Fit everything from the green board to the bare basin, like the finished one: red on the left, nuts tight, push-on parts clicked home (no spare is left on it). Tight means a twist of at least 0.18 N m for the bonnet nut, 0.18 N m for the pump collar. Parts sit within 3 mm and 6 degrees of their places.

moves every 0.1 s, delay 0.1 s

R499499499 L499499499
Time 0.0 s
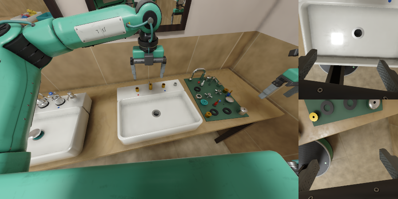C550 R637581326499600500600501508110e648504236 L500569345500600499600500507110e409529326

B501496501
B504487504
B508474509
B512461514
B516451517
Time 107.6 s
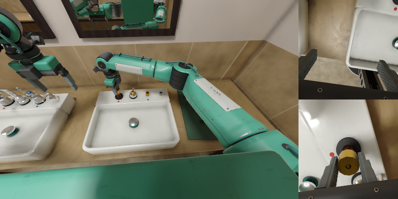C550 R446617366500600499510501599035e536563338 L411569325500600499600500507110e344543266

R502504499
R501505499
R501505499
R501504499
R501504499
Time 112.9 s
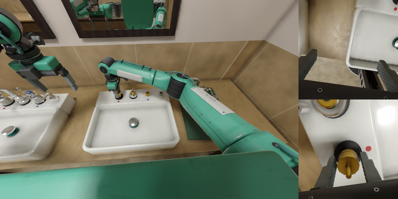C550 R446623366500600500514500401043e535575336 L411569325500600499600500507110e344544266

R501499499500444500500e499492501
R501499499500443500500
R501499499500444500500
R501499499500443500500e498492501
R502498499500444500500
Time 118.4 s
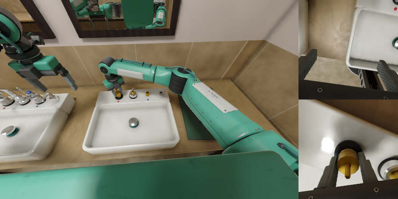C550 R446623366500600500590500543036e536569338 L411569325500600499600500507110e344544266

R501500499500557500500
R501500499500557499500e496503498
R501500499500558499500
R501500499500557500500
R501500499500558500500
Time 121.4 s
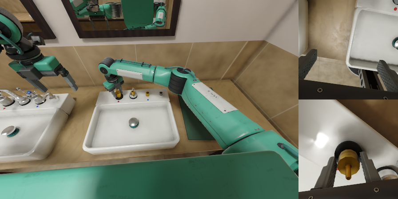C550 R446623366500600500545500589043e535568338 L411569325500600499600500507110e344544266

R501499499500443500500
R501498499500443500500
R502498499500443500500e498496500
R501499499500444500500
R501499499500443500500
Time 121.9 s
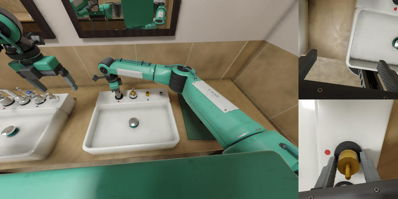C550 R446623366500600500447500585043e536566338 L411569325500600499600500507110e344544266

R501499499500443500500e497497500
R502499499500443500500
R501499499500442500500
R501499499499444500500e498497499
R501498499499443500500
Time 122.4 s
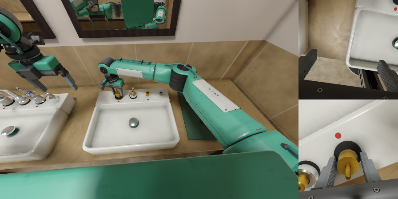C550 R446623366500600500400500499043e535564338 L411569325500600499600500507110e344543266

R501498499500442500500
R501499499500442501500
R501499499500443501500e499497500
R502499499500458500500
R501499499500480500500
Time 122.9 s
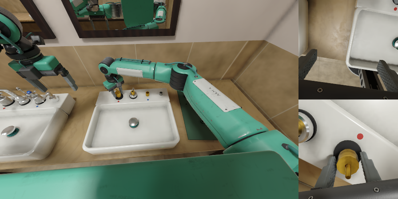C550 R446623366500600500444500417043e536563338 L411569325500600499600500507110e344544266

hold
R501499499500500500489
hold
hold
R501498499500514500500
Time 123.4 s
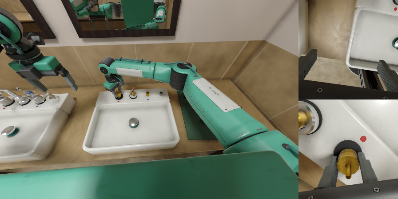C550 R446624366500600500448500415035e536563338 L411569325500600499600500507110e344544266

R501499499500537500500
R501499499501552500500e498501499
R501499498501556500500
R501499498500557500500
R501499498500557500500
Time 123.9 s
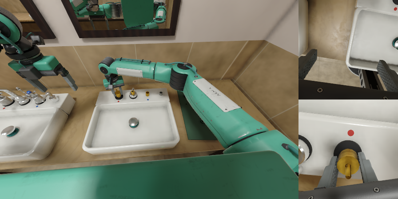C550 R446623366500600500401500483035e536564338 L411569325500600499600500507110e344543266

R501499498500557500500e497502499
R501499498500557500500
R501499498500557500500
R501499498500557500500e497503499
R500499498500557500500
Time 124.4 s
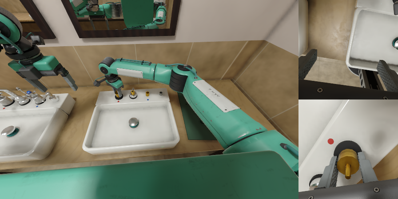C550 R446623366500600500435500576035e536565338 L411569325500600499600500507110e344544266

R500499498500557500500
R500499499500558500500
R500499499500556500500e498503498
R500499499500557500500
R500499499501557500500
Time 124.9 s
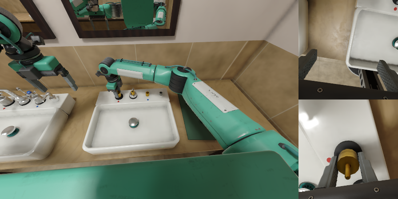C550 R446624366500600500531500595035e535568338 L411569325500600499600500507110e344544266

R500499499501557500500e497503499
R500499499501558500500
R500499499500557500500
R500499499500557500500
R501499499501557500500e497503499
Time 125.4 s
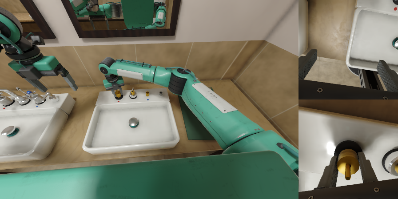C550 R446624366500600499598500522035e535570337 L411569325500600499600500507110e344544266

R501499499501556500500
R501499499501557500500
R501499499500557500500
R501499499500558500500e496505498
R501499499500557500500
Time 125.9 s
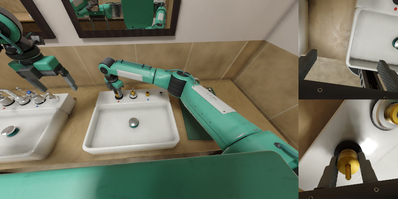C550 R446624366500600500570500428035e535573337 L411569325500600499600500507110e344544266

R501499499500557500500
R501499499500557500500e495505498
R501499499500542500500
R501499499500521500500
hold
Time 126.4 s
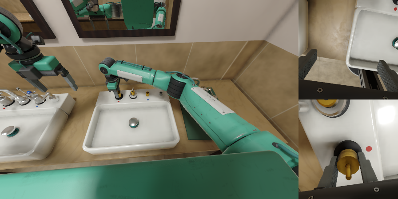C550 R446624366500600500497500400035e535575336 L411569325500600499600500507110e344544266

hold
R502499498500500500510
R502499498500500500508
hold
R501499499500486500500
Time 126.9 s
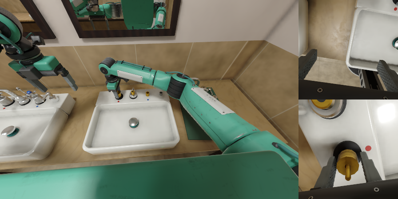C550 R446624366500600500496500400043e535575336 L411569325500600499600500507110e344544266

R501499499500464500500
R501499499500449500500
R501499500500445500500e499492501
R501499500500444500500
R501498499500444500500
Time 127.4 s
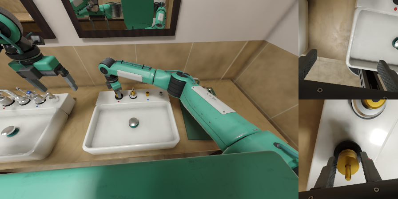C550 R446624366500600500572500430043e535572337 L411569325500600499600500507110e344543266

R501498499500444501500e499494501
R501499499500445501500
R501499499500444500500
R501499499500444500500e498496500
R501498499500445500500
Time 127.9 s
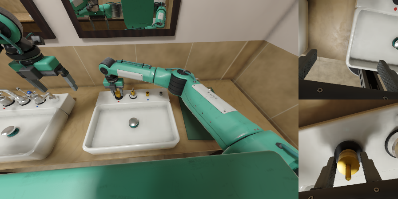C550 R446624366500600500597500523043e536570337 L411569325500600499600500507110e344544266

R502499499500444500500
R501499499500444500500e498494500
R501499499500444500500
R501498499500445500500
R502499499500445500500
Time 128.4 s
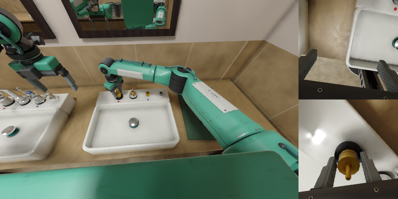C550 R446624366500600500533500594043e536568338 L411569325500600499600500507110e344544266

R501499499500443500500e497495500
R501499499500444500500
R501498499500445500500
R501499499500444500500
R501499499500444500500e496495500
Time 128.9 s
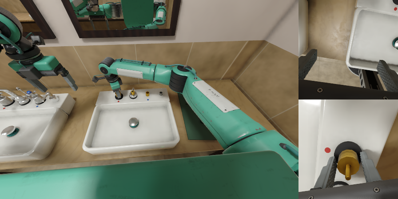C550 R446624366500600500438500578043e536566338 L411569325500600499600500507110e344544266

R501499499500444500500
R501498499500444500500
R501499499500445500500
R501499499500444501500e497497500
R501499499500445501500
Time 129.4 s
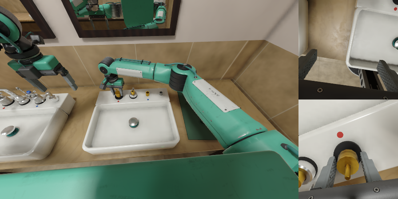C550 R446624366500600500401500488043e535564338 L411569325500600499600500507110e344543266

R502498499500458500500
R502499499500480500500
R501499499500495500500
R501499499500500500488
hold
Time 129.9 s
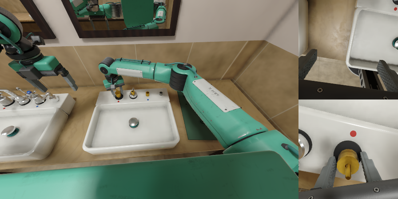C550 R446624366500600500412500453036e535564338 L411569325500600499600500507110e344544266

hold
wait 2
R501499499501513501500
R501499499501534501500
R501499499500548500500e497501499
R501499499500553500500
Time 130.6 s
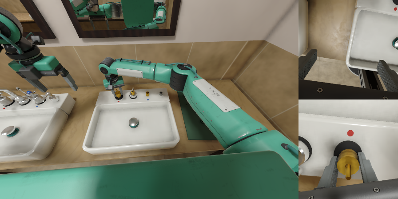C550 R446624366500600500402500482036e536564338 L411569325500600499600500507110e344544266

R501499499500553500500
R501499499500553500500
R501499499500553500500e497502499
R501499499500553500500
R501499499500553500500
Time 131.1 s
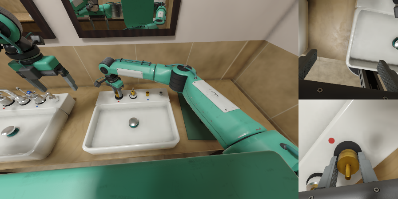C550 R446624366500600500429500570036e536565338 L411569325500600499600500507110e344544266

R500499499500553500500e498503498
R500499499501554500500
R500499499501553500500
R501499499500553500500e497503499
R501499499500553500500
